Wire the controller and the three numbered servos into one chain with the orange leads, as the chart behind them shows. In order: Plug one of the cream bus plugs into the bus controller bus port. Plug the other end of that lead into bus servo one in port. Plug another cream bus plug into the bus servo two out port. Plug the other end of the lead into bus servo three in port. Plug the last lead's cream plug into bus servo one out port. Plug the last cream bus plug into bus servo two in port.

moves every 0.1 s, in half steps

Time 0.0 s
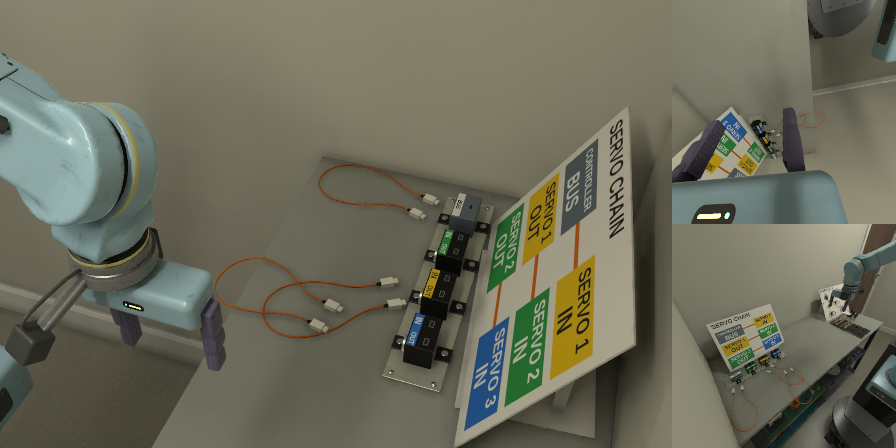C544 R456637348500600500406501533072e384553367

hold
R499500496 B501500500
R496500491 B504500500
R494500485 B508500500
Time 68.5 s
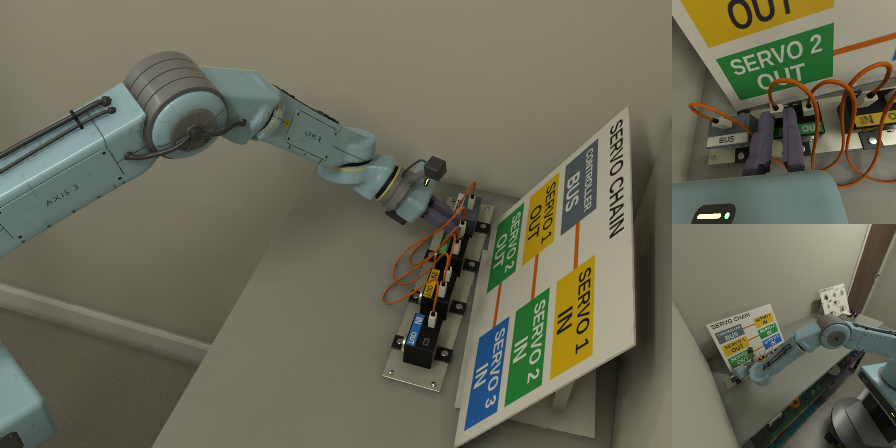C544 R547699449583548471467499406012e454625423

R500506500
R502508499
R502510499
R502514499
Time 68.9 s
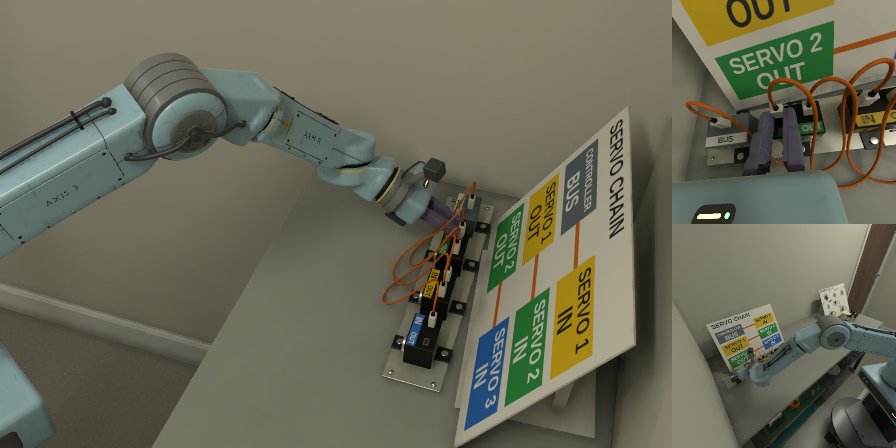C544 R547700449583547471467500406012e455626424

R502518499
R502522499499500503500
hold
hold
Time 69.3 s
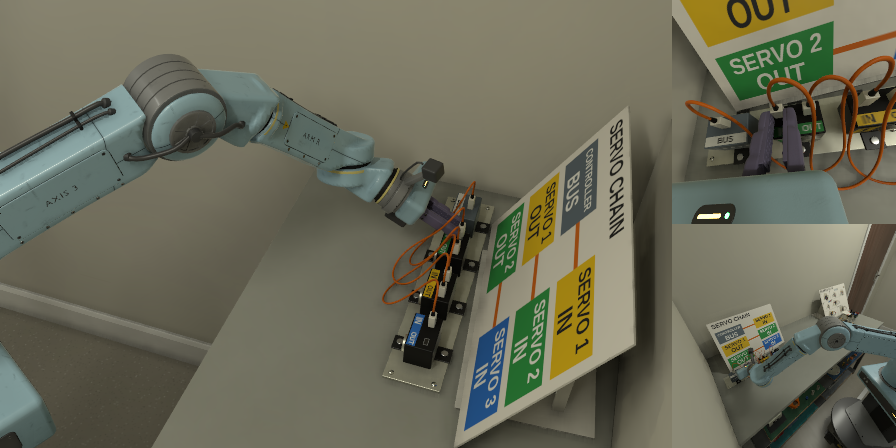C544 R547700449584546470467500406011e454626424

R502518499
R502514499
R502510499
R500504500
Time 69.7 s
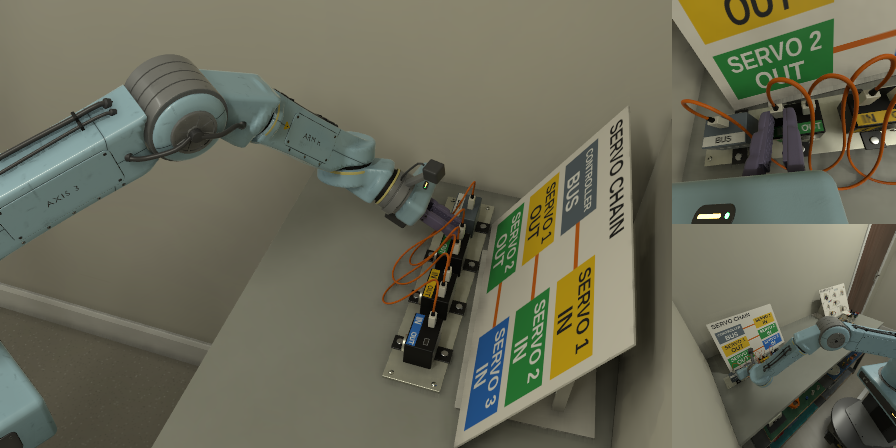C544 R547700448583547470467499406011e454626424

hold
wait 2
R500500500
R500496500
R500492500
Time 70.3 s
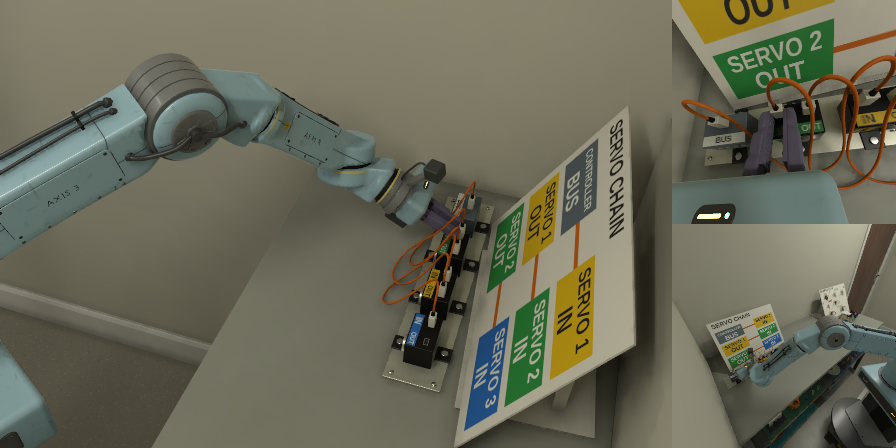C544 R547700448583548471467499406011e454626424

R500492500
hold
hold
R500502500
R500504500
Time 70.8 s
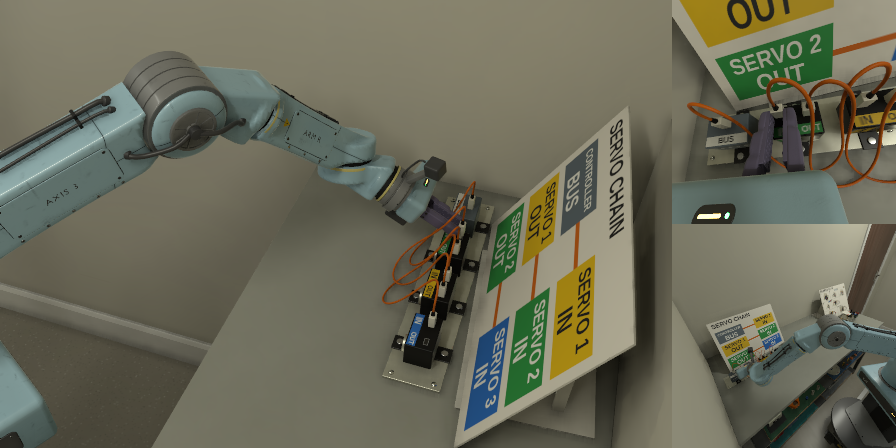C544 R547699448583548471467499406011e454625424

R501506502e505506496
R500508500
R500510500
R500514500
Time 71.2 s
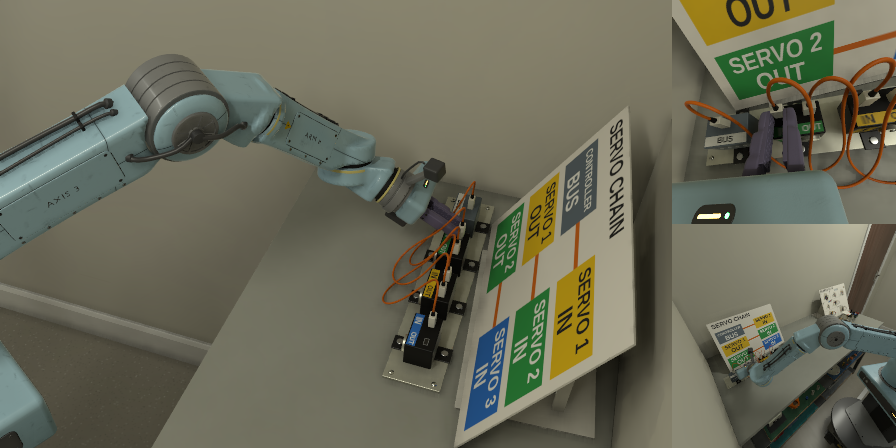C544 R547700449583547471467499406011e455626423

R502518499
R502520499
hold
hold
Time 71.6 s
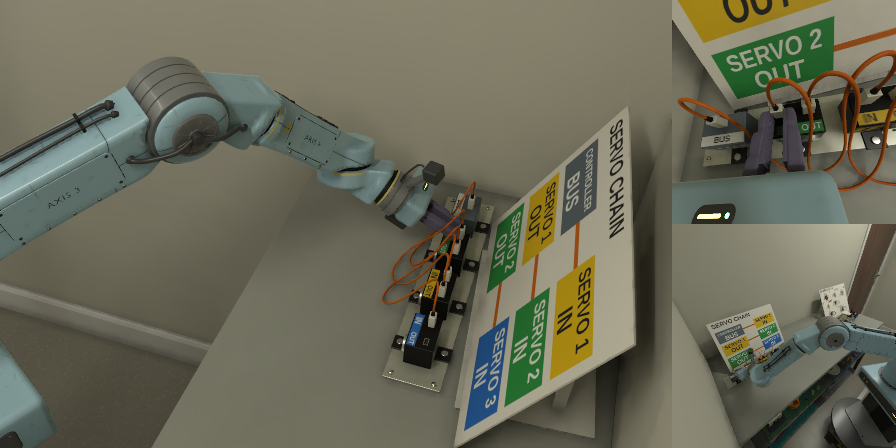C544 R547701448583547470467499406011e455627424

R500504500
R500500500
R500498500
hold
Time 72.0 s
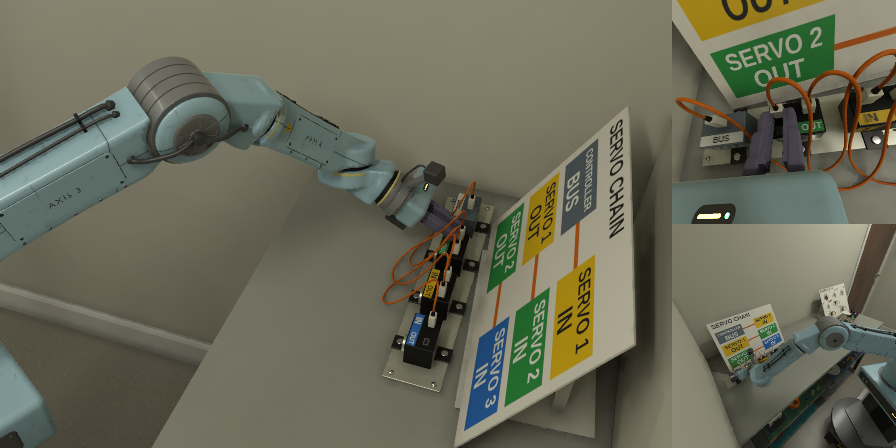C544 R547701448583548471467499406011e455627423

hold
hold
hold
R500498500500500500510
R498498501500500500506
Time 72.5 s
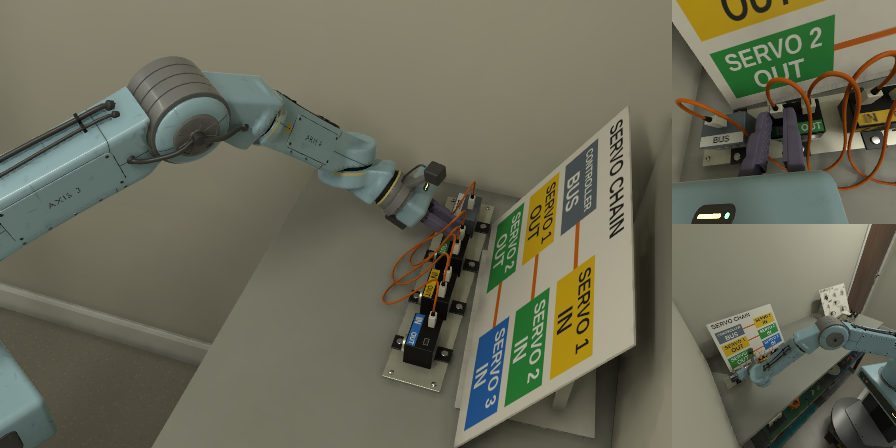C544 R547701448583548471467499406019e455627423

R494496502
R486492503
R470482510
R453470517500500500507
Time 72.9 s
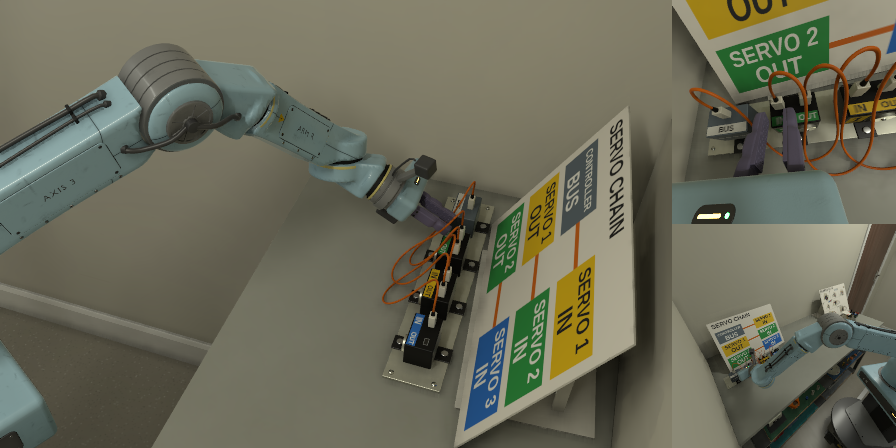C544 R542698450583548471467499406018e453623424

R434456524
R422446527e460430512
R423438529e456430509
R433436527e457438506
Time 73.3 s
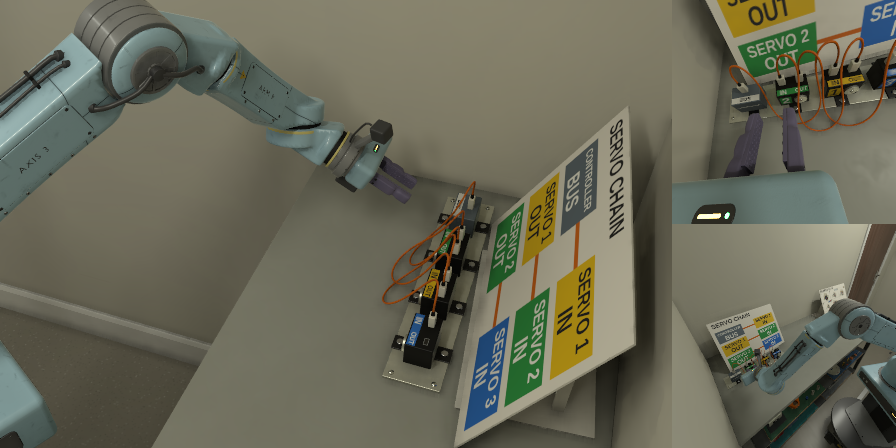C544 R526686456583548471468499405025e445608427

R450446520
R465460514
R478474509
R487484505
